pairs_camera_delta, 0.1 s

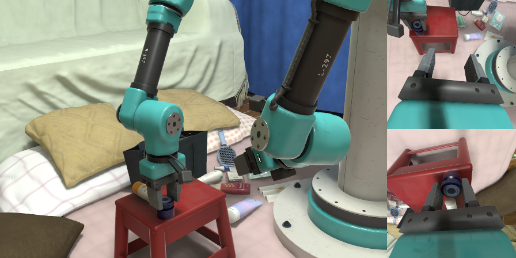R -66 160 946, 3 94 34, -74 25 -63, 41. L 125 65 830, -40 26 88, 87 -21 45, 63. Camera 726, -4 -94 -34

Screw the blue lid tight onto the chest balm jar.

R: position x=+1 y=+2 z=+2 rotation rx=+0.5 ry=+24.5 rz=+8.7 grip=-10 | L: position x=+0 y=+0 z=+0
